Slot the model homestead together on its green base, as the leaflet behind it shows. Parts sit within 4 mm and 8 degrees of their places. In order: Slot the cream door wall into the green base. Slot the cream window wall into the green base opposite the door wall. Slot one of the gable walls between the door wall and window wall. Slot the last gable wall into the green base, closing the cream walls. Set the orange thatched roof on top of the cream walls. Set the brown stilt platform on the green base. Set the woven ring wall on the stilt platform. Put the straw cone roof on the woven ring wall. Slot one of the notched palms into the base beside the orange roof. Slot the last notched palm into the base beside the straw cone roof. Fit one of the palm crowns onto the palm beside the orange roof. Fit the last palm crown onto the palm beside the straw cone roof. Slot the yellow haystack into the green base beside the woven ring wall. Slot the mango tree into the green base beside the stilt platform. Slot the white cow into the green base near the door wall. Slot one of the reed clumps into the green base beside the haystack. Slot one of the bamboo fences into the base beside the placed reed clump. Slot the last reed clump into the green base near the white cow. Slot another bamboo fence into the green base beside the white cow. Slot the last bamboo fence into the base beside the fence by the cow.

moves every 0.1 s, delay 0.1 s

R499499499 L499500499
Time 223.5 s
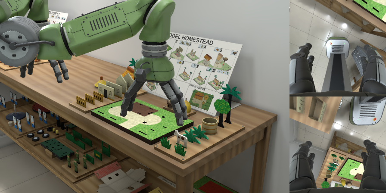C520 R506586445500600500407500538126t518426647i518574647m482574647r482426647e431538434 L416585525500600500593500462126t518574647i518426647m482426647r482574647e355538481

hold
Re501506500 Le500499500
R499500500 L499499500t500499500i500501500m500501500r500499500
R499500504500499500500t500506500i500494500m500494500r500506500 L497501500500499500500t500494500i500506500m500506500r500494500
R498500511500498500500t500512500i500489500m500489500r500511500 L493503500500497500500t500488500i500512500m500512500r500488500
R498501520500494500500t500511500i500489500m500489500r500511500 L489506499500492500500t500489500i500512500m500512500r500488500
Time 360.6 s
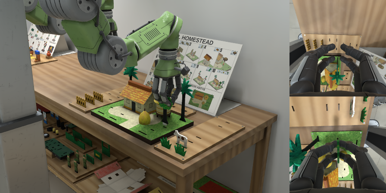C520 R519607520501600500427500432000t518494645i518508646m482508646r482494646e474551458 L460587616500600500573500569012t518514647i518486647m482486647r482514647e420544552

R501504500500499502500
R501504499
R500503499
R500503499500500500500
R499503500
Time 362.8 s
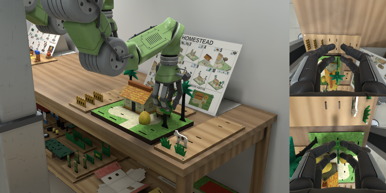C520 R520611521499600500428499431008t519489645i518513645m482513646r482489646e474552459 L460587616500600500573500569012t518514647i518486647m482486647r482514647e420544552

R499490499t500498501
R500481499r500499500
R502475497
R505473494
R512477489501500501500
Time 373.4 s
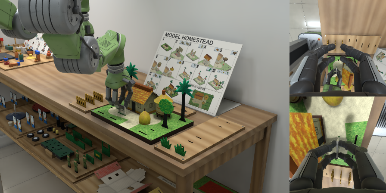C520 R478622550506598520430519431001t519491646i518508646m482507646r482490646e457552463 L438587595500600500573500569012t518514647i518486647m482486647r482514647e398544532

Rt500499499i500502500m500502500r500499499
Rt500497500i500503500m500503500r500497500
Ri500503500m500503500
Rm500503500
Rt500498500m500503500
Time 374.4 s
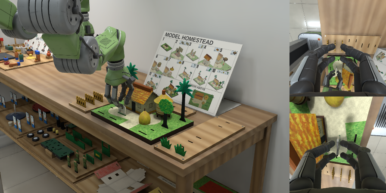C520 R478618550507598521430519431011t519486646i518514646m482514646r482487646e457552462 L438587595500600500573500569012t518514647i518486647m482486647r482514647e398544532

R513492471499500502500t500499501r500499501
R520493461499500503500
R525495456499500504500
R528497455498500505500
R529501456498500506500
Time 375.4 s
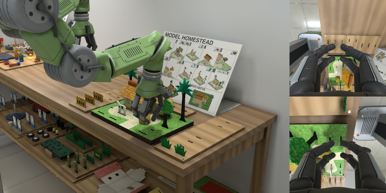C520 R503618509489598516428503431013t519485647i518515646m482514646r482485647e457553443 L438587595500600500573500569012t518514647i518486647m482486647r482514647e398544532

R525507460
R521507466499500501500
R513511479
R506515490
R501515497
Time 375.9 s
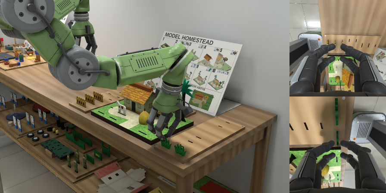C520 R514623492485598515427500431013t519485647i518515646m482514646r482485647e458554442 L438587595500600500573500569012t518514647i518486647m482486647r482514647e398544532

R499513499
R499507500
hold
hold
Rt500504500i500498501m500498501r500504500 L499507495
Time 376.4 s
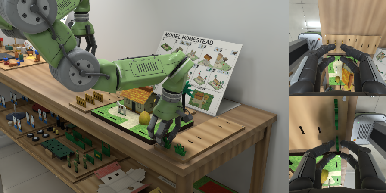C520 R514627492486598515427500432013t519485647i518515646m482514646r482485647e459555442 L438587595500600500573500569012t518514647i518486647m482486647r482514647e398544532

Rt500506500i500496501m500496501r500506500 L498517490
Ri500495500m500495500r500506499 L497529483501500499500
Rt500506500i500494500m500494500r500506500 L496538478502500498500
Rt500506500i500494500m500494500r500506500 L495544475503500497500
Rt500502500i500498500m500497500r500502500 L495545475503500497500
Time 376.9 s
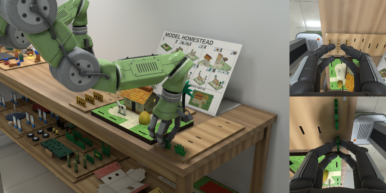C520 R514627492486598515427500432003t519492647i518510647m482509647r482492647e459555442 L437601588502600501573498569012t518514647i518486647m482486647r482514647e394550525

R499494499t500510494i500484492m500486493r500513493 L496544475503500497500
R499489501501500500500t500520488i500471482m500474483r500526483 L496541478
R497487508502500499500t500527483i500463474m500466475r500534475 L497532484501500498500
R493489517502500498500t500525484i500464475 L498523490501500499500
R488489529504500495500t500526484m500467477 L498517496
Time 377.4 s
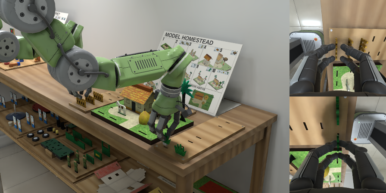C520 R514623494487598516427502432000t519494646i518508646m482505645r482496645e458555441 L435622577505600505573493568012t518514647i518486647m482486647r482514647e386557512

R483489538507500492500r500533477 L499514499
R480493540508500492500 L499507500
R480498538508500493500
R484501530506500495500
R490503520503500497500
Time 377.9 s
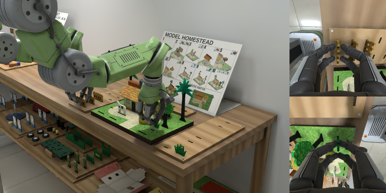C520 R505620514499596527428518433000t519494646i518508646m482505645r482496645e454555440 L435627577505600505573493568012t518514647i518486647m482486647r482514647e386558512

R495504510 L500500499
R498504503501500500500
hold
L499499499
hold
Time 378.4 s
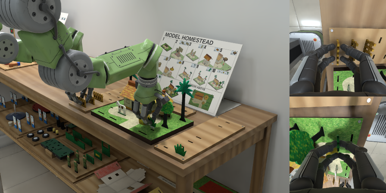C520 R503622518501596529429521433000t519494646i518508646m482505645r482496645e454556440 L435627576505600505573493568012t518514647i518486647m482486647r482514647e386558512

hold
hold
hold
R500500500497500501500
R500501501495500502500
R500501501496500501500
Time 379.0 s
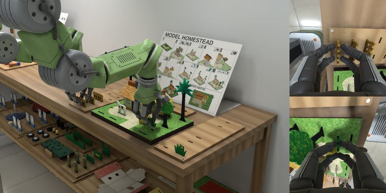C520 R503622518500596527429519433000t519494646i518508646m482505645r482496645e455555441 L435627576505600505573493568012t518514647i518486647m482486647r482514647e386558511

R500502500
R500503500
R499503499
R499503499
R500503499
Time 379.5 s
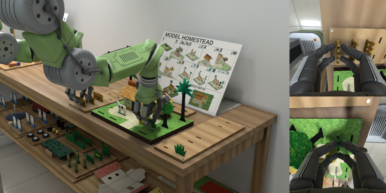C520 R503623518499597524428516432000t519494646i518508646m482505645r482496645e456555443 L435627576505600505573493568012t518514647i518486647m482486647r482514647e386558511

R501503500
R501504501
R501505502
R501505501
R501503500
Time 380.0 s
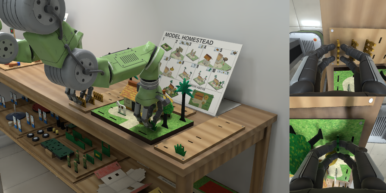C520 R504626519499597523428516432000t519494646i518508646m482505645r482496645e457556444 L435627576505600505573493568012t518514647i518486647m482486647r482514647e386558511

hold
hold
Rt500514493i500480490m500482490r500518490 Lt500495500i500505500m500505500r500495500
Rt500501500i500499500m500499500r500501500
Rt500499500i500501500m500501500r500499500 Lt500495500i500505500m500505500r500494500
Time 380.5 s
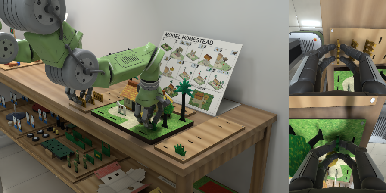C520 R504626519499597524428516432000t519493646i518508646m482506646r482495645e457556444 L435627576505600505573493568008t518511647i518488647m482488647r482512647e386558512

Rt500499500i500501500m500501500r500499500 Lt500495500i500505500m500505500r500494500
Rt500499499i500501499m500501499r500499499 Lt500499500i500501500m500505500r500494500
Rt500498499i500502499m500502499r500498499 L500498499t500491495i500514493m500514493r500486493
Rt500494499i500505500m500505500r500494500 L499493499t500482489i500528483m500527483r500473483
R499498500i500505501m500505501r500494501 L501487499t500475484i500536475m500536474r500464473
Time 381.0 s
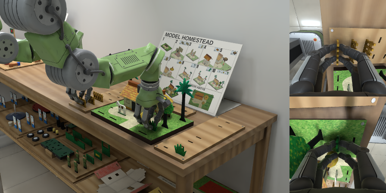C520 R504627519499597524428516432005t519490646i518511646m482509645r482492645e457556444 L435627576505600505573493568000t518508646i518492646m482491647r482507647e386558512

R499491499t500497500i500503501m500505501r500495501 L510486492m500535476r500465475
R500484497i500500501r500497501 L520488484499501500500i500535477r500466476
R502483494 L530487476t500477486
R505487489499500500500 L537486470
R512490478497500500500 L540487466
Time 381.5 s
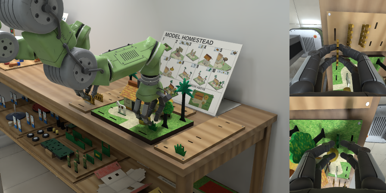C520 R505621518499597524428516432013t519486646i518515647m482514646r482486647e456555443 L445620569505600505573493568000t518507645i518492646m482492646r482507646e386557512

R518494466494500500500 L540489464499500500500
R521498459492501500500 L539492463499500501500
R522502457490501500500 L538495462
R523504456489501500500 L537498461498500500500
R523505456489501499500 L536500460498500500500
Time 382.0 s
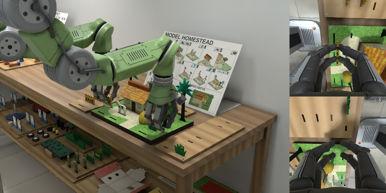C520 R515620498499599511428507431012t519486646i518514647m482514646r482486647e456554441 L466616549503600504573495568000t518507645i518492646m482492646r482507646e393557514

R521505460491501499500e504505500 L535502460e513498501
R517506467494500499500 L534503459499500500500
R511510479 L534504459
R505514491 L534504459499500500500
R500515497 L533505459499500500500
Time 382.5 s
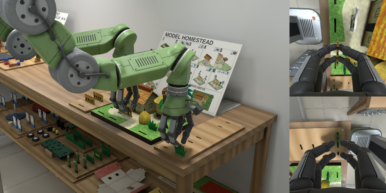C520 R524624481500600500427500431012t519486646i518514647m482514646r482486647e458556441 L485617527502600503573496568000t518507645i518492646m482492646r482507646e406555513

R499513499 L530505461
R499507500 L523505469
L515505479
L507504490
L501503497499500499500
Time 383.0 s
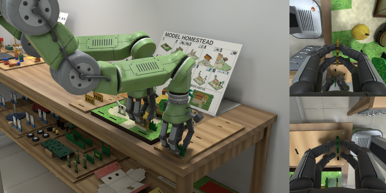C520 R525629481500600500427500431012t519486646i518514647m482514646r482486647e459557441 L499620511502600503573497568000t518507645i518492646m482492646r482507646e420552509

L499502500
hold
hold
hold
hold
hold
